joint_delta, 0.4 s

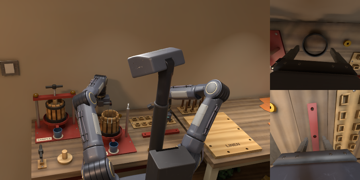R joints 31 21 40 107 -37 65 -63, 419 -242 49, 0 0 -100, 100 -1 0, 50. L joints -10 60 16 46 -33 83 21, 631 79 49, 0 0 -100, -7 -100 0, 110. Torso joints 429. Base. Camera -809 387 988, 83 -30 -46, -31 -95 7

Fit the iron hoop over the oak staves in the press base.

L506505497522499474506500 B500500500
